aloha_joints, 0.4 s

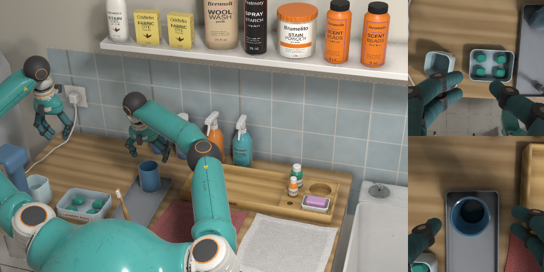R joints 130 13 -73 50 -94 90 -30, 587 142 137, 29 2 -96, 8 -100 0, 83, tips 0 -51 146, 12 50 147, -12 50 147. L joints 122 96 -58 101 -70 114 -50, 436 363 274, 15 1 -99, 0 -100 -1, 31, tips 0 25 145, 12 -23 146, -12 -24 147. Torso joints 407. Base. Camera -925 -591 1258, 79 29 -54, 31 -95 -5
[2.126, 1.670, -1.007, 1.763, -1.214, 1.988, -0.877, 0.25, 0.000, 0.025, 0.145, 0.012, -0.023, 0.146, -0.012, -0.024, 0.147, 2.266, 0.222, -1.277, 0.865, -1.646, 1.572, -0.520, 0.66, 0.000, -0.051, 0.146, 0.012, 0.050, 0.147, -0.012, 0.050, 0.147, 0.407, 0.000, 0.000, 0.000]

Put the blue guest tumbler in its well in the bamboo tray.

[2.126, 1.672, -1.006, 1.763, -1.213, 1.987, -0.878, 0.25, 0.000, 0.025, 0.146, 0.012, -0.024, 0.147, -0.012, -0.024, 0.146, 2.253, 0.187, -1.288, 0.836, -1.660, 1.545, -0.516, 0.67, 0.000, -0.051, 0.146, 0.012, 0.050, 0.147, -0.012, 0.050, 0.147, 0.407, 0.000, 0.000, 0.000]
